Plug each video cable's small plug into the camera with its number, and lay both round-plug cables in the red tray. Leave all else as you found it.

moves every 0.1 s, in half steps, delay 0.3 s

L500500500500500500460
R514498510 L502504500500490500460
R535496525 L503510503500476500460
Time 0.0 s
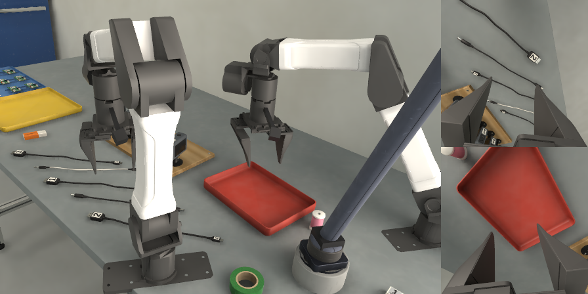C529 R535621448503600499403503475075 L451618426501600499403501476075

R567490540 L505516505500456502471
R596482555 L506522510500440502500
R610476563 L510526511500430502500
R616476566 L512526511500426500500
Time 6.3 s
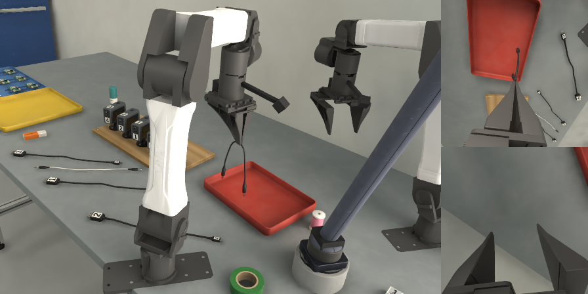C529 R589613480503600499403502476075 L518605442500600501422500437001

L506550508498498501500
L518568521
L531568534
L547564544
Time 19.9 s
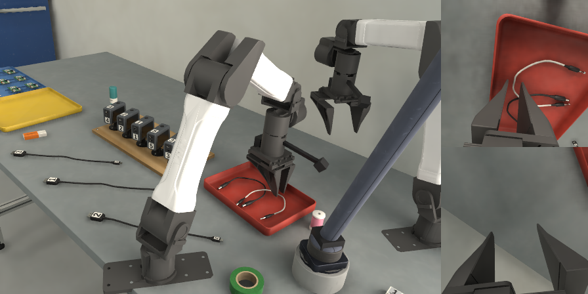C529 R589612480503600499403502476075 L547640446500600500423500436022

L498478501500502502504
L489450504500506500500
L459434507505526497500
L419434514508546494500
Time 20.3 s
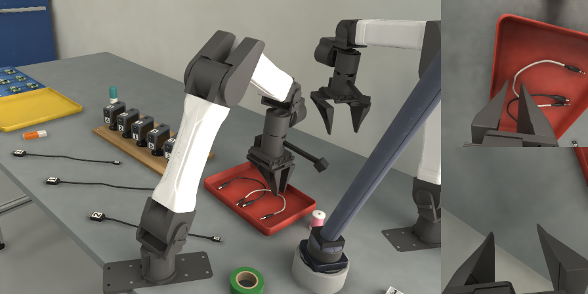C529 R589612480503600499403502476075 L546640446499600500423500436022

L388448521510562492500
L375468518510570494500
L369482508507574496500
L369486506508576494500
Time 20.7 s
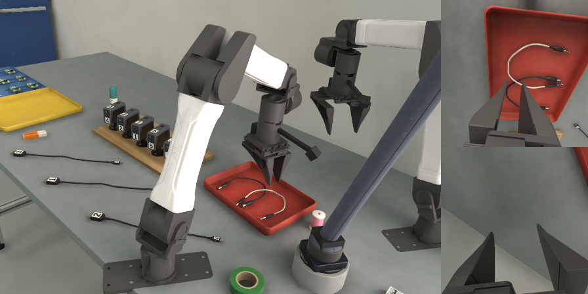C529 R589612480503600499403502476075 L536629449502600503412503453026

L371486509508576492500
L370486510508576492500
L370486512508574492500
L370486512508574494500
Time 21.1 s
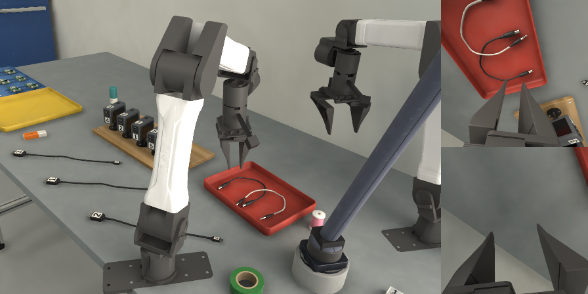C529 R589612480503600499403502476075 L512626452508600506400508501026

L367492516508576494500
L369498525508576492500
L374508536508574492500
L376516545508576492500
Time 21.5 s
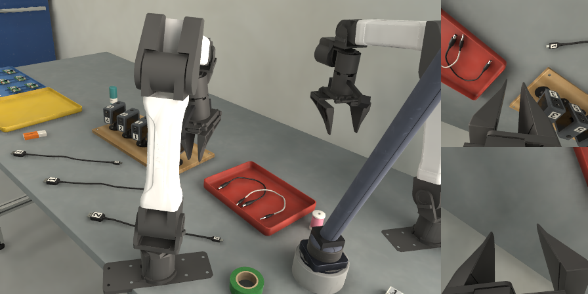C529 R589612480503600499403502476075 L487624455515599505413511549026

L377520549508576492500
L381522550506572491500
L386526549506570491500
L395532543506566493500
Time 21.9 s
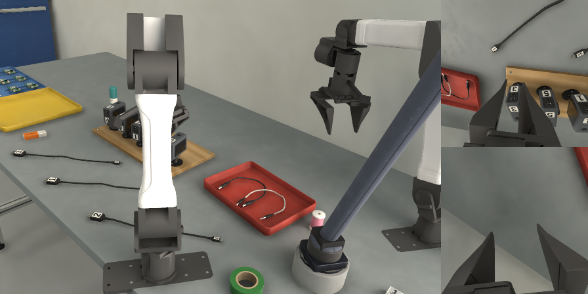C529 R589612480503600499403502476075 L462625463521598501448510585026

L425540530503548495500
L455544516501528496500
L479532503
L491516502500504500500
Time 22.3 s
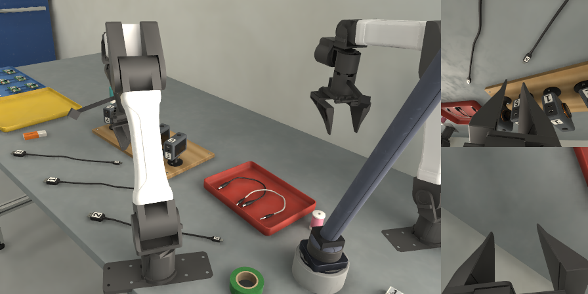C529 R589612480503600499403502476075 L442630472525597495491507599026

hold
hold
L499510496506500499500
L501516496515502497500
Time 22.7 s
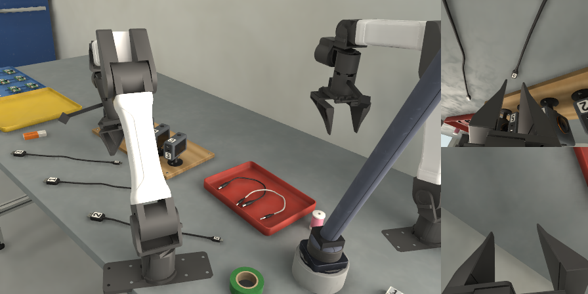C529 R589612480503600499403502476075 L438635474525597494499507600026

L503526495
L500530500
L500528500
L500520500500500500500
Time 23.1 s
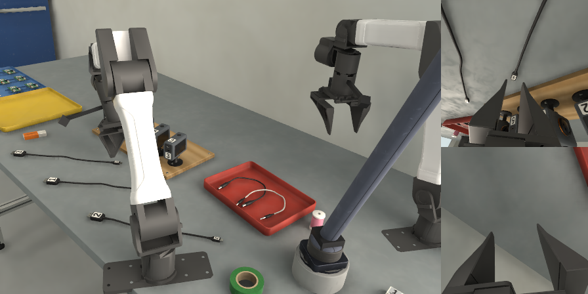C529 R589612480503600499403502476075 L439638473527596498500502600026

L500516498
L499514498
L505518497497500497500
L502520492
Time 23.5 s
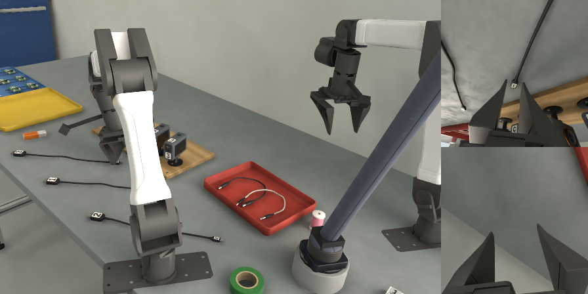C529 R589612480503600499403502476075 L439642473526596500500500600026

L502520492497498497474
L506520493495500497500
L504520493
hold
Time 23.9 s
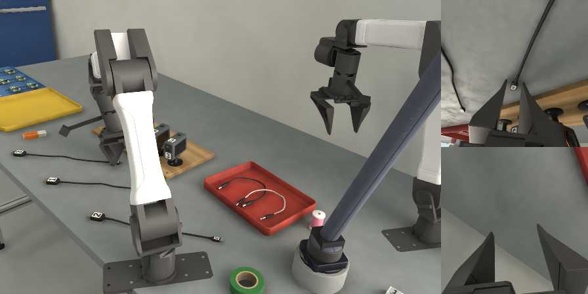C529 R589612480503600499403502476075 L439643473526596500500500600026

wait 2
L508492494496494499500
L515464489498484500500
L537444476501462502500
L562436465503440503500
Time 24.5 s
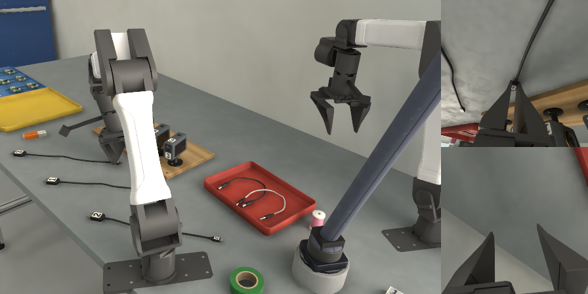C529 R589612480503600499403502476075 L439642473527596499500501600010

L578444455501426502500
L581458451500420500500
L580470447500420500500
L581474445498420500500
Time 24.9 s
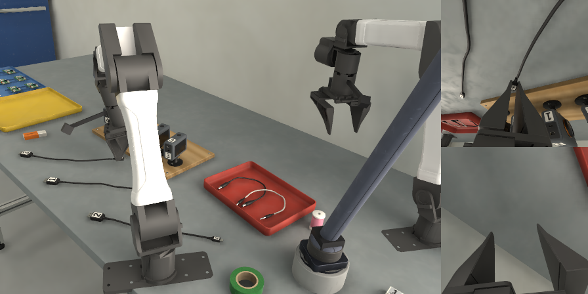C529 R589612480503600499403502476075 L447634468525597506471501596010

L574474450500424500500
L565474460500432502500
L551480493501452502500
L537488525503472503500
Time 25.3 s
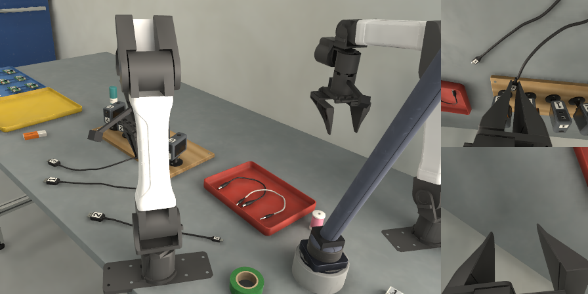C529 R589612480503600499403502476075 L462628458518597517427501568010

L523496534503488503500
L513496532
L507496522501498502500
L502498517
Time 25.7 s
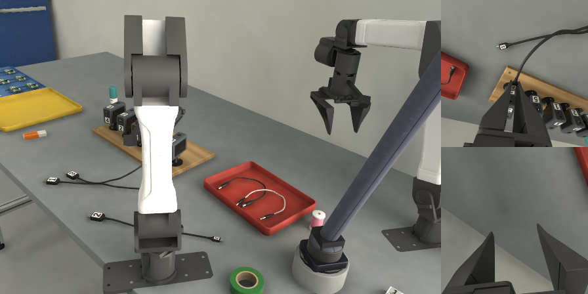C529 R589612480503600499403502476075 L471625457511597523410500545010

hold
L501500506
hold
hold
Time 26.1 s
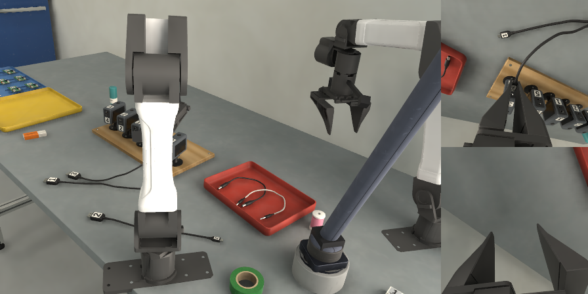C529 R589612480503600499403502476075 L472624461510597523410499543010

L503498507
L504498511502498500500
L504498511
L504500509
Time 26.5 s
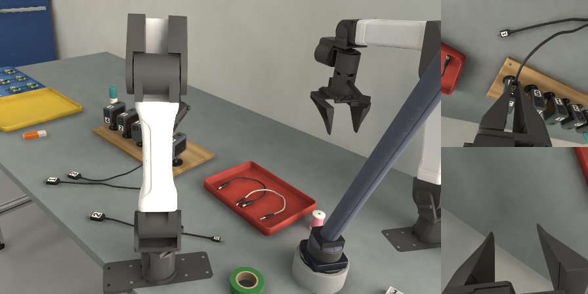C529 R589612480503600499403502476075 L472624461510597523410499544010

L504500509
L504500509502500500500
L502500511
L503500513
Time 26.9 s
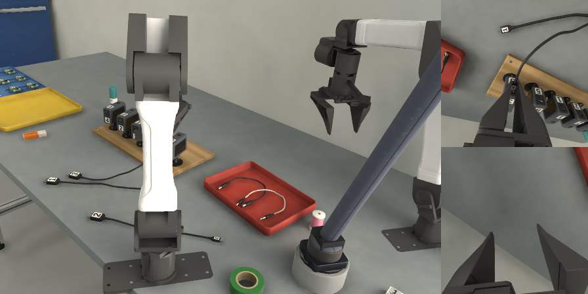C529 R589612480503600499403502476075 L473624463510597524410499543010

hold
hold
L504500511502500499500
L506496520507500497500
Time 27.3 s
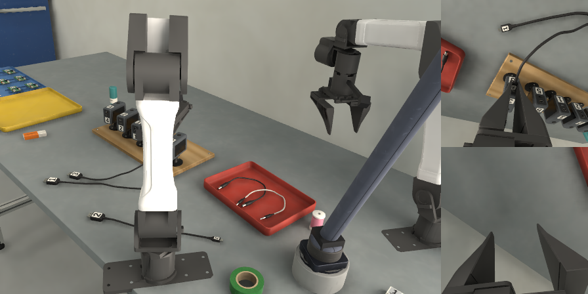C529 R589612480503600499403502476075 L473624463509597524410498543010

L519484566526506494500
L535466623550510487500
L557430678578518481500
L579392730604526475500
L591362758622532471500
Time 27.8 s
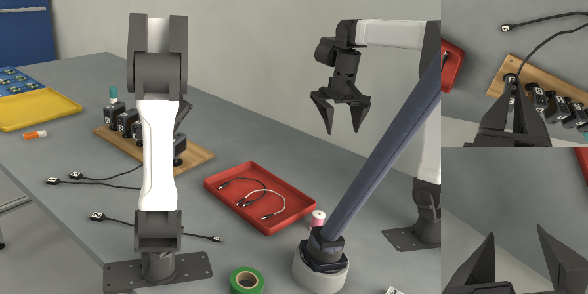C529 R589612480503600499403502476075 L474624464510597524410499543010

L596340773633536470500
L595344769
L591350760626532470500
hold
